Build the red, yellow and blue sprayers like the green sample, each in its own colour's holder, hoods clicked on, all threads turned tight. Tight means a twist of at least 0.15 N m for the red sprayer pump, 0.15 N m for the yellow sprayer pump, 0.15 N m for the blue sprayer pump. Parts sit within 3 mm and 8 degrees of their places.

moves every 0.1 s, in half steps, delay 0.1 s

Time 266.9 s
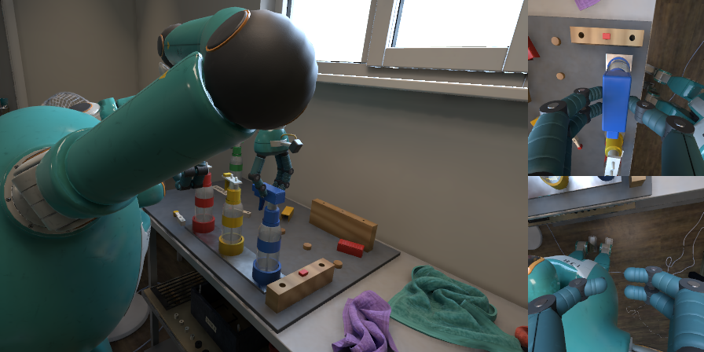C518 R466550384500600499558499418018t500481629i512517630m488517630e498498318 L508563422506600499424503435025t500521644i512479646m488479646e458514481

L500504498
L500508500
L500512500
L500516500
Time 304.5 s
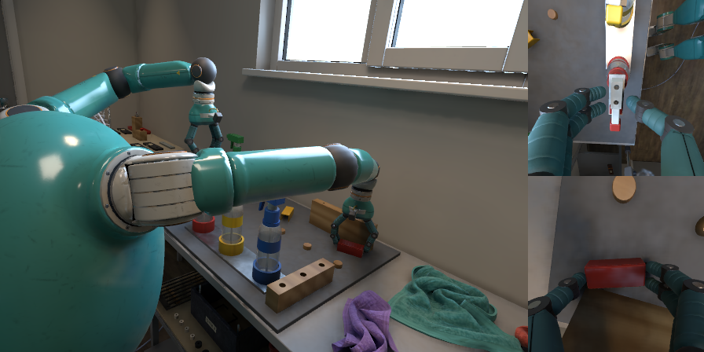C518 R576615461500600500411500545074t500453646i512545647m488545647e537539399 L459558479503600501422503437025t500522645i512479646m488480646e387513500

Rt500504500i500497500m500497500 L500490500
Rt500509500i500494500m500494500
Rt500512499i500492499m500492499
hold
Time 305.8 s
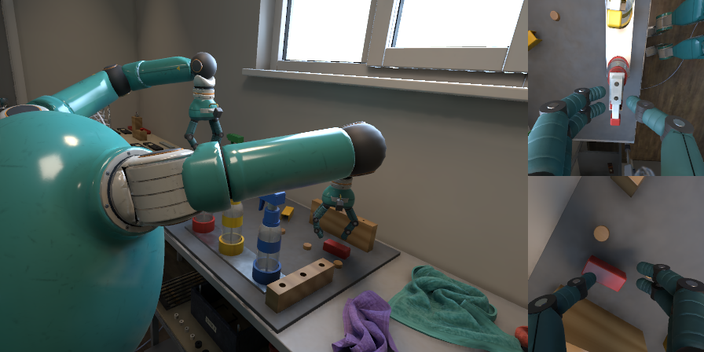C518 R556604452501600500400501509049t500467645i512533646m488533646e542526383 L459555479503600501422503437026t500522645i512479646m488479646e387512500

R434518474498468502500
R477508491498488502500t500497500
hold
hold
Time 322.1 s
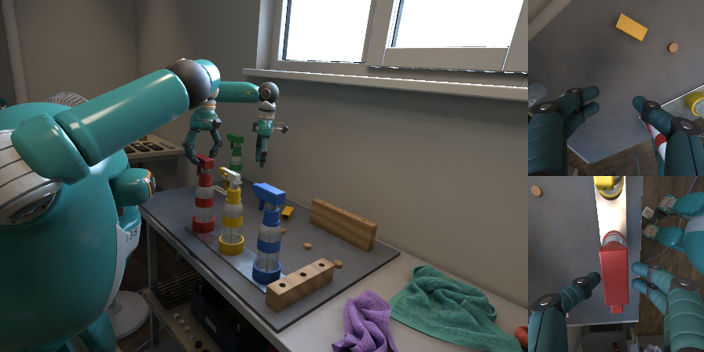C518 R458562481499600498424498435039t500471645i512528647m488528646e462506408 L505574520499600501516501401042t500530645i512471646m488471647e430520535

R500462502 L570578481500414500500e566532461
R500464500 L572576481502414498500e565536455
R500476500 L570578481502414498500
R500488500 L562574484502422500500
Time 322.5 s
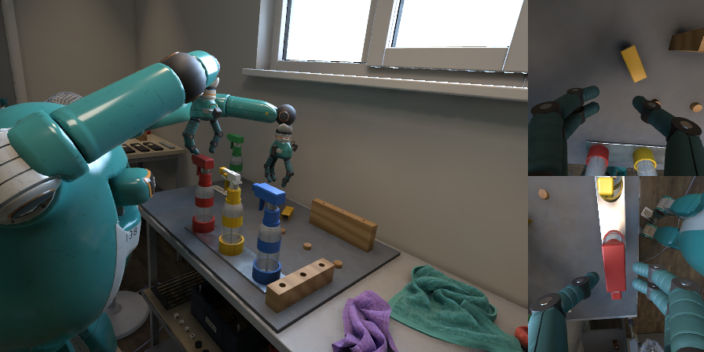C518 R458554481499600498424498435041t500470646i512528647m488529646e459503408 L521591516499600500573501432042t500530645i512471646m488471647e445527526

R500498500 L553570487502436500500
L537550491502458498500
L518530496500480498500
L504514499500492498500
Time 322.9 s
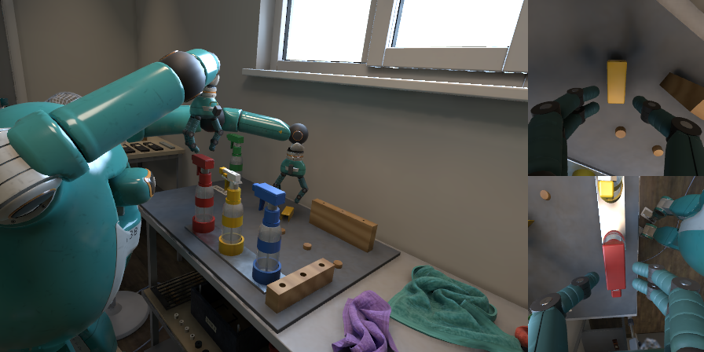C518 R458553481499600498424498435041t500470646i512528647m488529646e459503408 L531604514498600500594502467042t500530645i512471646m488471647e457536515

hold
hold
hold
L500506502t500498500i500501500m500501500
L499512506t500492498i500506499m500506499
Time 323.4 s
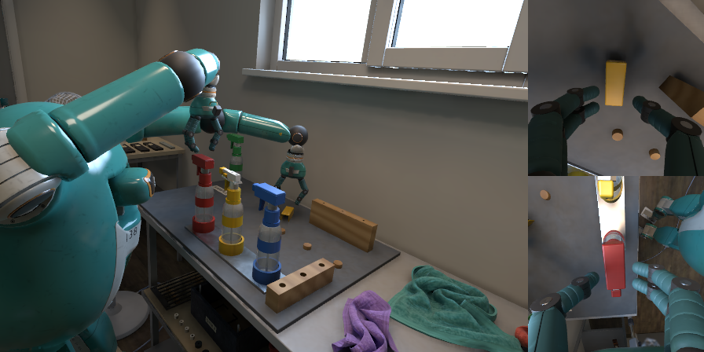C518 R458553481499600498424498435041t500470646i512528647m488529646e459503408 L531605514499600500595501469042t500530645i512471646m488471647e457537515

L499526508t500496500i500502500m500503500
L499538510500502500500t500490497i500508498m500508498
L501546506t500503501i500499501m500499501
L500544502
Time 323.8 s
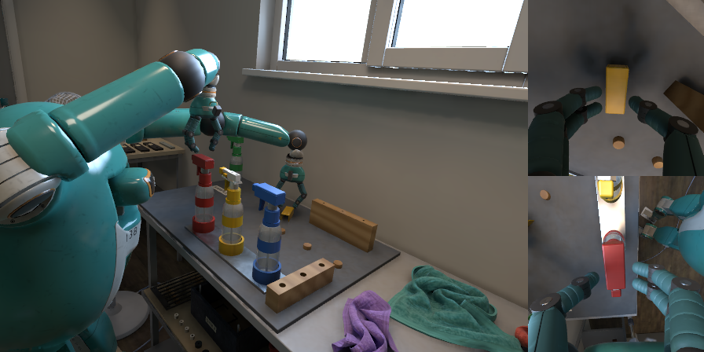C518 R458553481499600498424498435041t500470646i512528647m488529646e459503408 L531610515499600500595501468032t500524645i512475646m488475646e457540515

L500532500m500496501
L500518500t500497501i500504500m500504500
hold
Lt500495500i500505500m500505500
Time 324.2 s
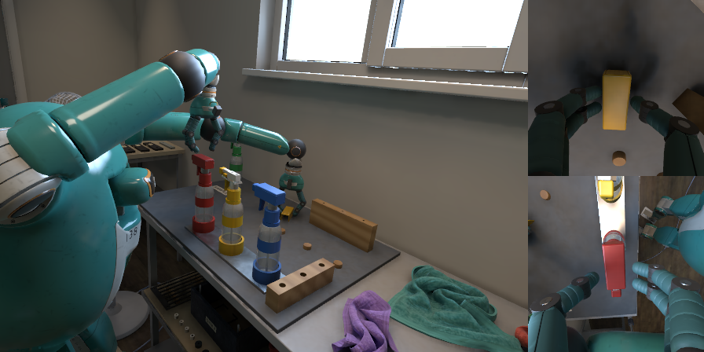C518 R458553481499600498424498435041t500470646i512528647m488529646e459503408 L531617515499600500595501468035t500527646i512475647m488474647e458544514

Lt500499500i500505500m500505500
Lt500486495i500510497m500510497
Lt500473487i500519492m500519492
Lt500463480i500527488m500527488
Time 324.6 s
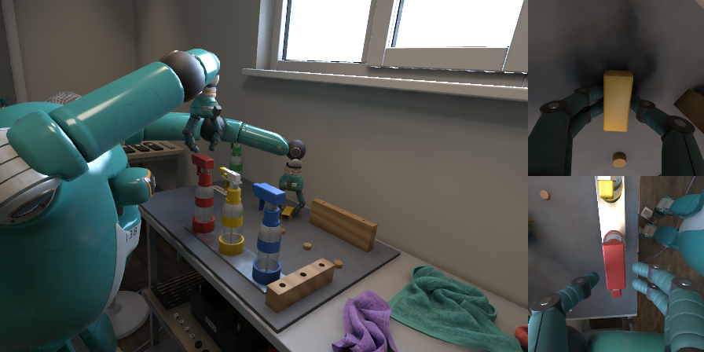C518 R458553481499600498424498435041t500470646i512529647m488529646e459503408 L531618515499600500595501468027t500523646i512479647m488479647e458544514

hold
Li500527488m500527488
hold
hold
R502498484 L498488498500502500500
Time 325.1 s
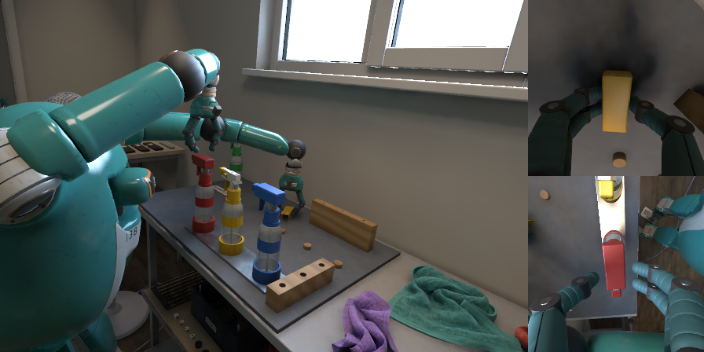C518 R458553481499600498424498435041t500470646i512528647m488529646e459503408 L531618515499600500595501468025t500521645i512479646m488479646e458544514

R505496463 L493474493500508500500
R510494434 L481450478500522500500
R510494408 L465432464500540502500
R512492392 L451420450500558500500
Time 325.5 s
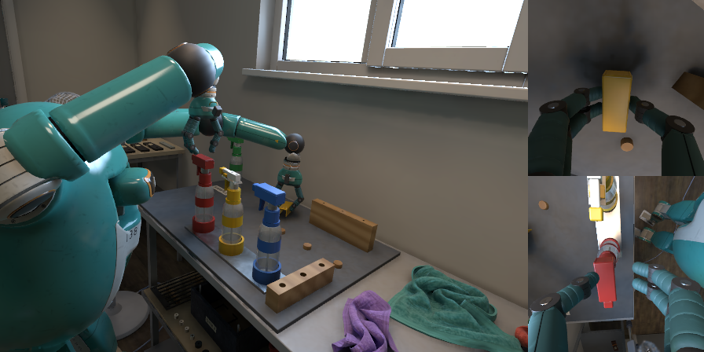C518 R459553471499600498424498435041t500470646i512528647m488529646e465499400 L528610512499600501590501457025t500521645i512479646m488479646e455540517

R514492387500500500500 L440420441500568500500
R514492387 L437420437500572502500
R514492387 L437420437500574502500
R514492387500500500500 L437420437498574502500e470452516
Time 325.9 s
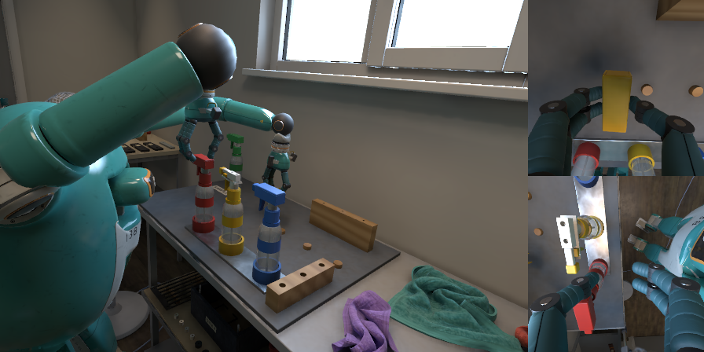C518 R462551446499600499424499435041t500470646i512529647m488529646e476494377 L515592499500600502557501418025t500521645i512479646m488479646e446529525

R514492387 L437420437498572502500
R516492387e508498388 L437418436500574502500
R514492389e498498387 L439416437500574502500
R514492387 L437418436498574502500
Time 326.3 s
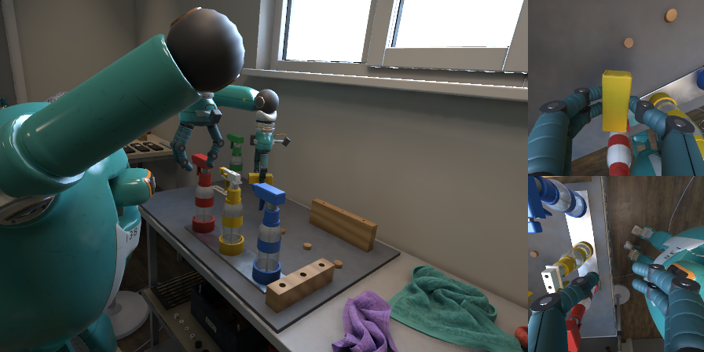C518 R466549421499600500424500435041t500470646i512529647m488529646e481493352 L502573486501600502504502400025t500521645i512479646m488479646e440519528

R515496385 L437424436499574504500
R516490387 L437424436500574502500
R514492389500500500500 L435434434500576502500
R512500404 L439458437500572502500e504478485
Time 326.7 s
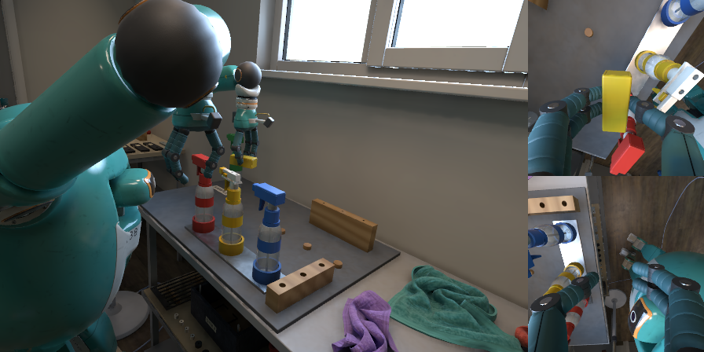C518 R469548396499600500424499435041t500470646i512529647m488529646e477496325 L488557471501600502450502414025t500521645i512479646m488479646e438512527

R510506420 L447482446500564502500e506486487
R506510451 L467500466498542502500
R503512479 L486510484498520502500
L496508497
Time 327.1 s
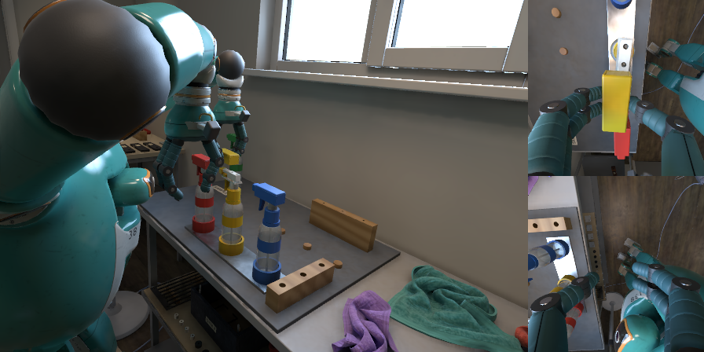C518 R470550381499600500424500435041t500470646i512529647m488529646e470501308 L478553461501600501420501441025t500521645i512479646m488479646e439509524

hold
R500500500 L500500500
Lt500466483i500528488m500528488
hold
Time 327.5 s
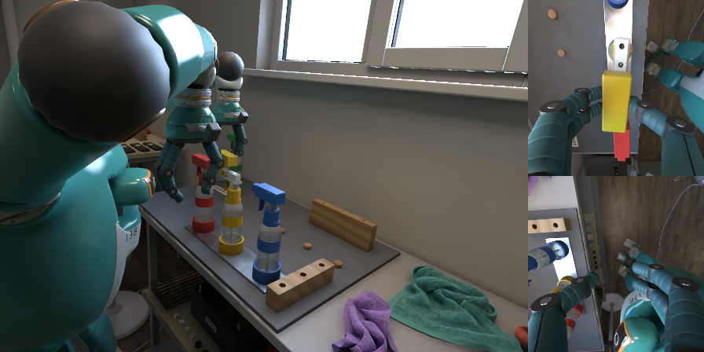C518 R470550381499600500424499435041t500470646i512529647m488529646e470501307 L477554461501600501419501442025t500521645i512479646m488479646e440509524

hold
L505502493
L510504485
L517508472
L523510461
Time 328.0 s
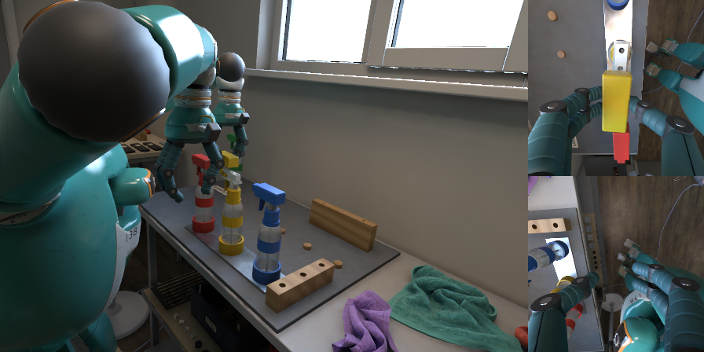C518 R470550381499600500424499435041t500470646i512529647m488529646e470501307 L478555459501600501419501441025t500521645i512479646m488479646e441510523

L521514461
L518518469
L510516483
L503512494
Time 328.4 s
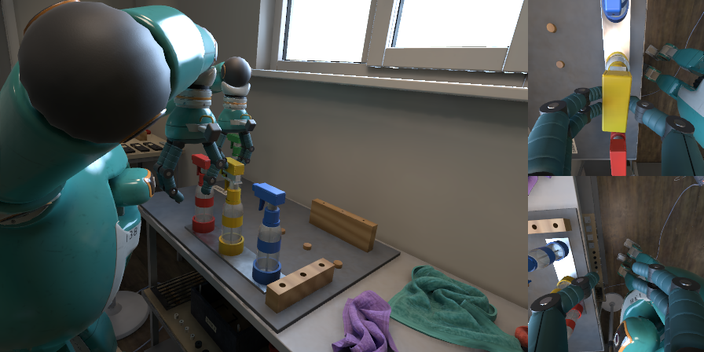C518 R470550381499600500424499435041t500470646i512529647m488529646e470501307 L483557452501600501419501441025t500521645i512479646m488479646e448511517

hold
L500502500
hold
hold
L500502500
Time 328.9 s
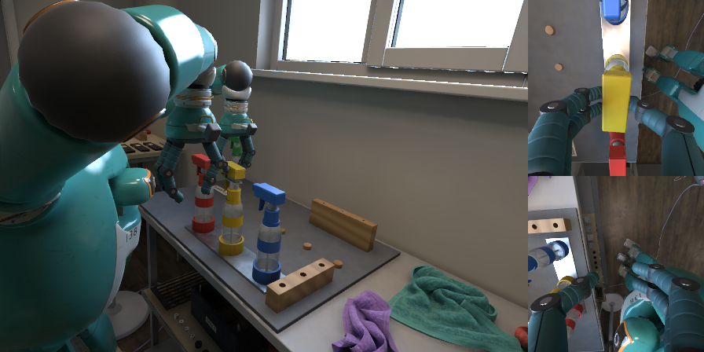C518 R470550381499600500424499435041t500470646i512529647m488529646e470501307 L483559450501600501419501441025t500521645i512479646m488479646e449511516

L500508500
L500510500500498498500
L496508499507498489500
L493506495514500480500e497480492
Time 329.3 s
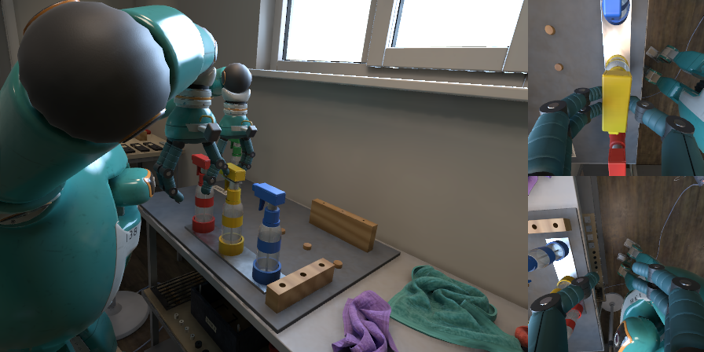C518 R470550381499600500424499435041t500470646i512529647m488529646e470501307 L483561451502600501420503441025t500521645i512479646m488479646e449512517

L493506493514502480500
L496506497510500487500
L500506500505500493500
L504502503
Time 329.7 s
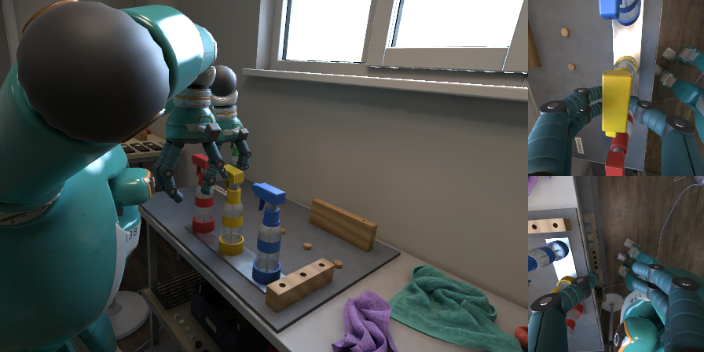C518 R470550381499600500424499435041t500470646i512529647m488529646e470501307 L482562450515598510421518442025t500521645i512479646m488479646e449509515

L505502505498500502500
L504500503495500507500
L504502501491500511500
L504504503490498515500
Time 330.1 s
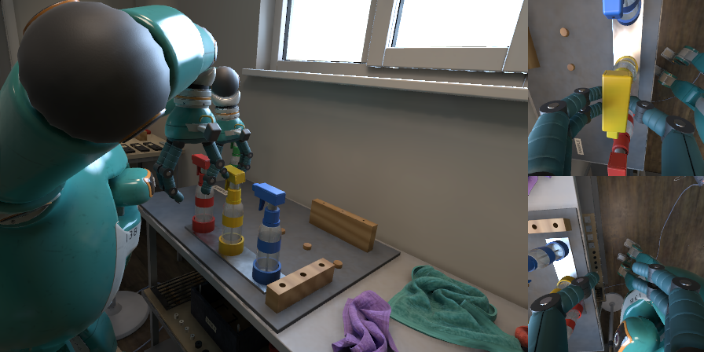C518 R470550381499600500424499435041t500470646i512529647m488529646e470501307 L483562450512599508420514442025t500521645i512479646m488479646e449510515

L501504504490492515500
L496502501489486511500
L498502500495488507500
L500502500498496502500
